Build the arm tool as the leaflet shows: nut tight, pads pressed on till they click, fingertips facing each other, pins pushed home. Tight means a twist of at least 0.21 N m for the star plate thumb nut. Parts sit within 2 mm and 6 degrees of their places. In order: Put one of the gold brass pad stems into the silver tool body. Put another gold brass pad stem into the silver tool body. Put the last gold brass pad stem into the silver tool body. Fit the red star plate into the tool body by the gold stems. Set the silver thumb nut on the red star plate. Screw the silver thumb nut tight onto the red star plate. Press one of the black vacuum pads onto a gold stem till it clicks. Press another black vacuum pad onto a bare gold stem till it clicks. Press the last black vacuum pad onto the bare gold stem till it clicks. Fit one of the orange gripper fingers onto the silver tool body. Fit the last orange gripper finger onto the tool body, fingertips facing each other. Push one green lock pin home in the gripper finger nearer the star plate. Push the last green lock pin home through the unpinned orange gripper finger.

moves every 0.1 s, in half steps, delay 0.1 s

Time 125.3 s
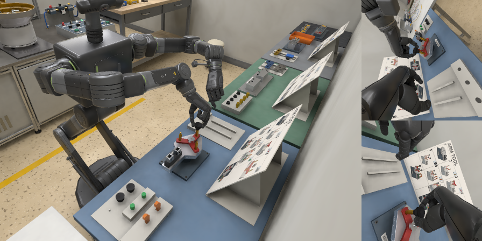C538 R532653437494594465599501486014t515526624i515564626m507545563r490543556l478542551e454593402 L554651478539591485536500593029t515484625i515423625m507457574r490460566l478461559e526624578

hold
R496500498t501521494i504480493m500500501r500500501l501499501
R496502498t503532487i506470486
R497504500t503535485i506467484
R497502500t504536485i506466483r500500499l500501499
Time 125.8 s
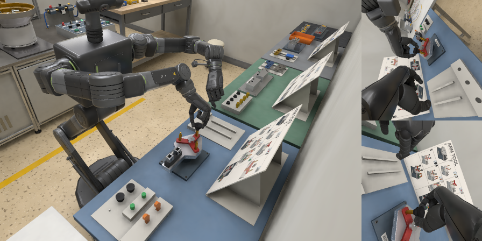C538 R531653437494594465599501486013t515527624i516564626m507545563r490543557l479541552e454594401 L554651478539591485536500593029t515484625i515423625m507457574r490460566l478461559e526624578

R497504500
R497506500t504535486m500500499
R497512500
R497518500
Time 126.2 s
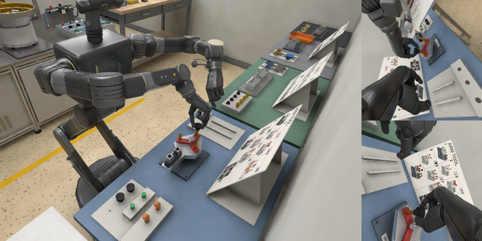C538 R531654437495594465599500486012t514527624i515564625m507545563r490543556l478542551e454594401 L554651478539591485536500593029t515484625i515423625m507457574r490460566l478461559e526624578

R496520498
R496522498
R497522497
R497520497
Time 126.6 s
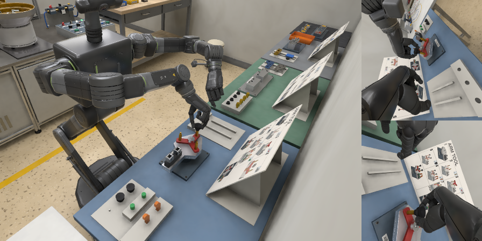C538 R531654437495594465599499485012t513527624i515563625m507545562r490543556l478542551e454595402 L554651478539591485536500593029t515484625i515423625m507457574r490460566l478461559e526624578

R497512497
R497502497
R497496497
R496490498
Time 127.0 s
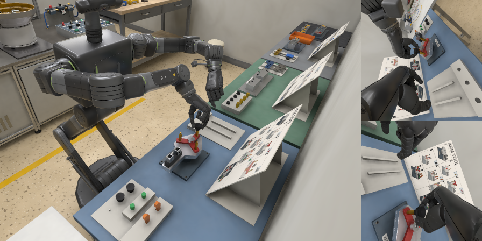C538 R531654437495594465599500486012t513527624i515563625m507545562r490543556l478542551e454595402 L554651478539591485536500593029t515484625i515423625m507457574r490460566l478461559e526624578

R496490498
hold
hold
R497494500t502519495i503482494
R497496500t499500500i500499500
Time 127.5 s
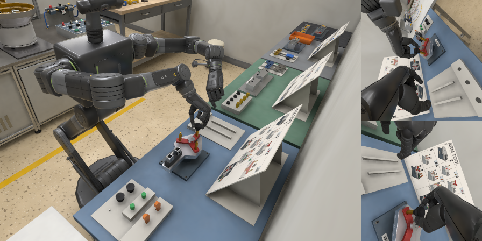C538 R532654437494594465599501486012t514527624i515563625m507545562r490543556l478542551e454594401 L554651478539591485536500593029t515484625i515423625m507457574r490460566l478461559e526624578

Rt500499500i500501500
Rt500499500i500501500
R496488498t500499499i500501499e500492503
R492480496t500498499i500502499e496484501
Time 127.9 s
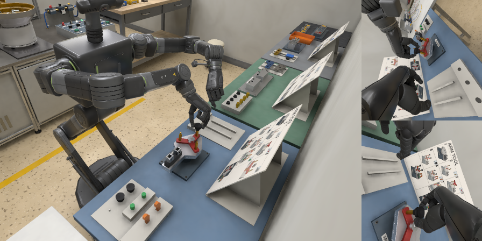C538 R531653437494594465599501486016t514524625i515566626m507545562r490543556l478542551e454594401 L554651478539591485536500593029t515484625i515423625m507457574r490460566l478461559e526624579

R480472485t500493500i500508500m500499504r500500503l500498503e486482489
R466472471t501495500i500508500m500498507r500499504l500499503e473484473
R447478450t501498500m500498508r500498507l501498506e454486452
R433488436i500501500m499500506l500499503e437490438
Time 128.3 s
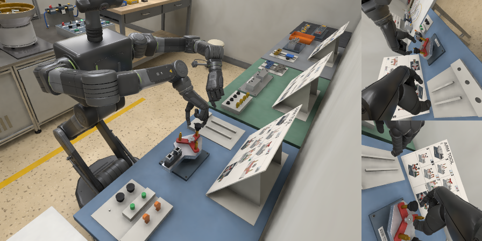C538 R527648433495594465599500486025t515519624i515574625m507543568r490542559l478541554e450591398 L554651478539591485536500593029t515484625i515423625m507457574r490460566l478461559e526623579

R423494426m499501505r500501503l500500503e425494432
R418498424r500500502l500500502e419500434
R418498424m500500502r500500502e411500438
R420498426r500499502e405500443
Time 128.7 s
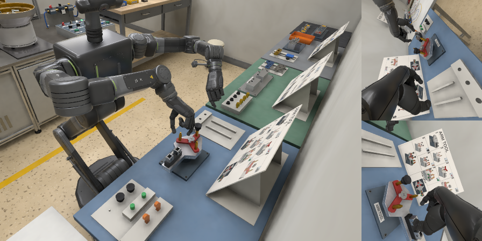C538 R511647417495594465599500486025t515519624i515574625m506544574r490541564l478540558e435589384 L554651478539591485536500593029t515484625i515423625m507457574r490460566l478461559e526624578

R418498424l501500501
R418500424t500501500
R420504423
R423510426l500499501
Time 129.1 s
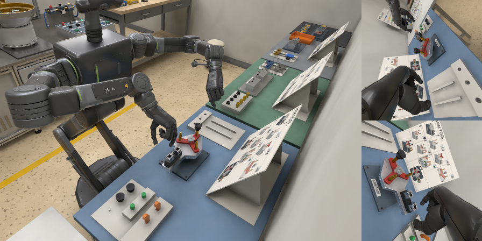C538 R495647402495594465599500486024t515520624i515574625m506543574r490540566l479540559e414591373 L554651478539591485536500593029t515484625i515423625m507457574r490460566l478461559e526624579

R425524429e395528475
R429540434500500500500e398532482
R431552437e403540488
R433558439e408548494
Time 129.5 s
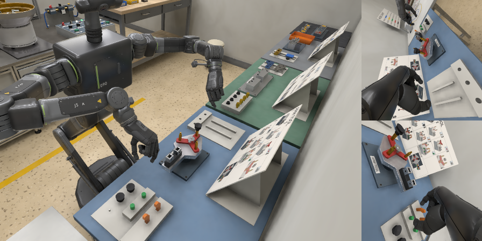C538 R480654387495594466599500486024t515520624i515574625m506543574r490540566l479539560e392597368 L554651478539591485536500593029t515484625i515423625m507457574r490460566l478461559e526624579

R435562439e410544500
R437564441e414538508
R447560450
R457556463
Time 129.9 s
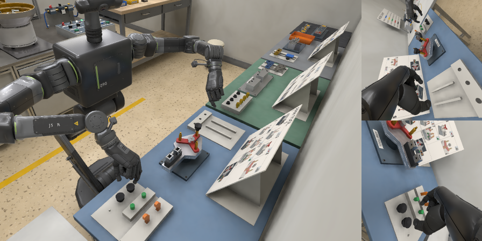C538 R467667374495594466599500486023t515520624i515574625m506543574r490540566l479539560e374606368 L554651478539591485536500593029t515484625i515423625m507457574r490460566l478461559e526624579

R474544477
R487528487
R496512495
R497504500
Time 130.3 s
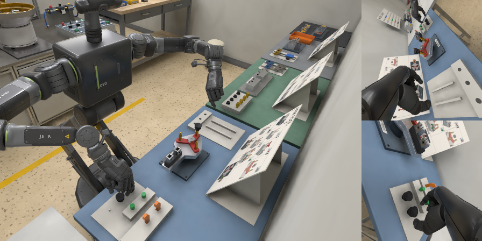C538 R462676370495594466599500486023t515520624i515574625m506543574r490540566l479539560e367611369 L554651478539591485536500593029t515484625i515423625m507457574r490460566l478461559e526624579

hold
hold
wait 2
R501498502
R504498502
